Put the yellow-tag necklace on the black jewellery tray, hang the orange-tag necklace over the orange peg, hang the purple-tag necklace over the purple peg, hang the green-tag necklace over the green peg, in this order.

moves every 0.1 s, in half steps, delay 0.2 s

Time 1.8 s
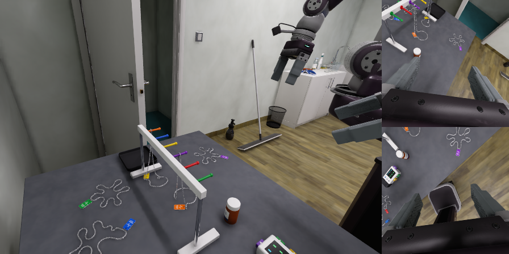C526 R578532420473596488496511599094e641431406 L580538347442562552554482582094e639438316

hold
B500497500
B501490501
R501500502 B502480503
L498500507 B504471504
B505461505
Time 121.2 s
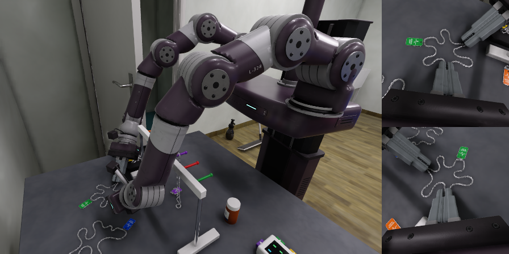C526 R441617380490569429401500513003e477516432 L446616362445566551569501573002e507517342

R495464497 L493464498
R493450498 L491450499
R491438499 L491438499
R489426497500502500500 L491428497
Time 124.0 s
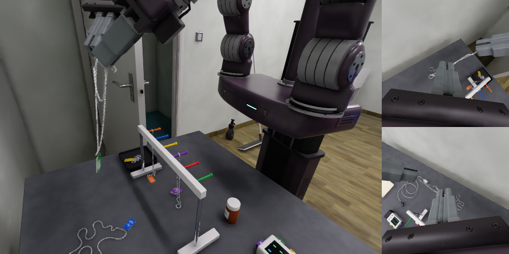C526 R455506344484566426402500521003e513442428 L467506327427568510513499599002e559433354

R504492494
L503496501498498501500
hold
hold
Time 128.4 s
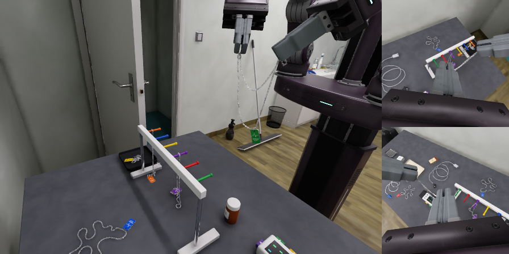C526 R525504360486565425402500519003e581442447 L537504343427568507510500600002e629432373

hold
hold
hold
hold
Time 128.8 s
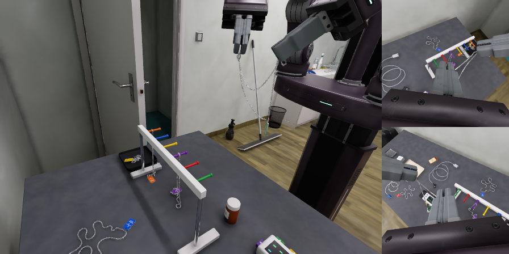C526 R524504360486565425402500519003e581442447 L537504343427568507510500600002e629432374

hold
hold
hold
hold
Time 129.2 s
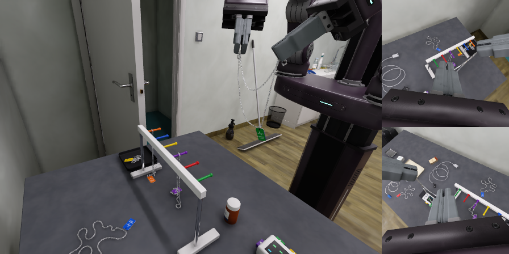C526 R524504360486565425402500519003e581442447 L537504343427568507510500600002e629432373

hold
hold
hold
hold
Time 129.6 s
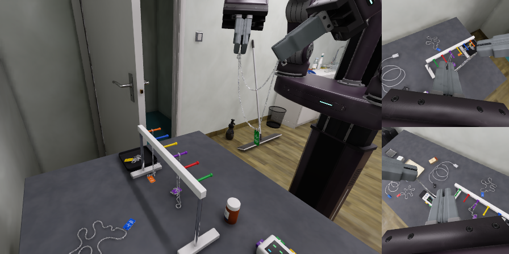C526 R524504360486565425402500519003e581442447 L537504343427568507510500600002e629432373

hold
hold
hold
hold
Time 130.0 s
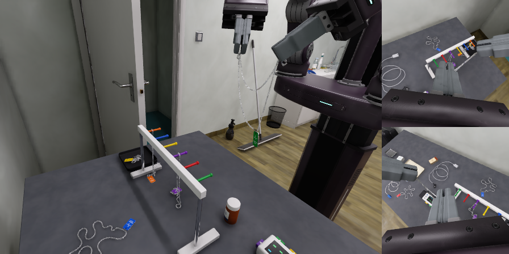C526 R524504360486565425402500519003e581442447 L537504343427568507510500600002e629432373

hold
hold
hold
hold
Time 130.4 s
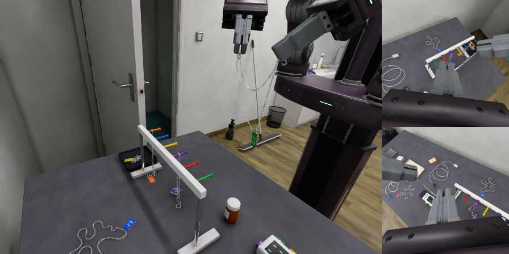C526 R524504360486565425402500519003e581442447 L537504343427568507510500600002e629432373

hold
hold
hold
hold
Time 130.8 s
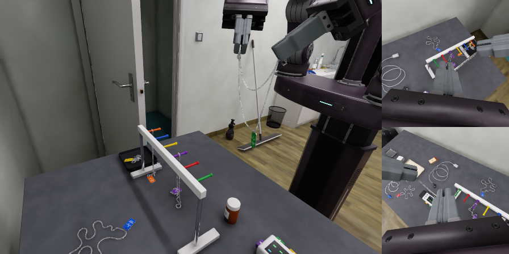C526 R524504360486565425402500519003e581442447 L537504343427568507510500600002e629432373

hold
hold
hold
hold
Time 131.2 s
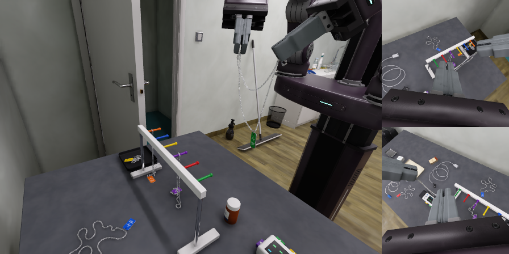C526 R524504360486565425402500519003e581442447 L537504343427568507510500600002e629432373

hold
hold
hold
hold
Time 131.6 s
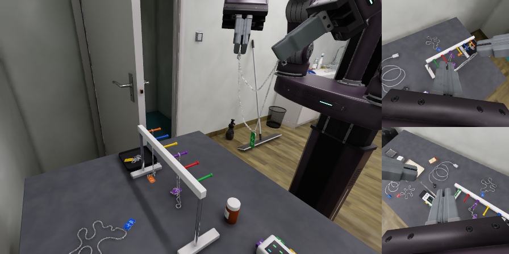C526 R524504360486565425402500519003e581442447 L537504343427568507510500600002e629432373

hold
hold
hold
hold
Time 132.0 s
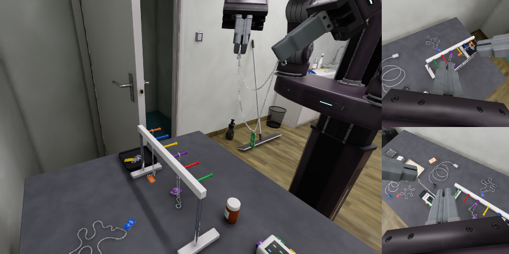C526 R524504360486565425402500519003e581442447 L537504343427568507510500600002e629432373

hold
hold
hold
hold
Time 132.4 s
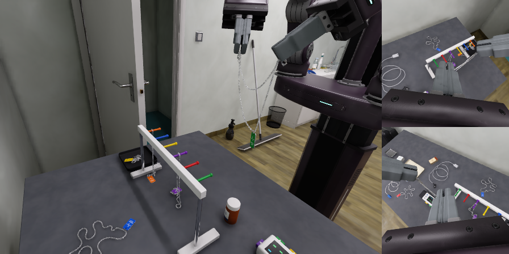C526 R524504360486565425402500519003e581442447 L537504343427568507510500600002e629432373

hold
hold
R503498503500500500497
hold
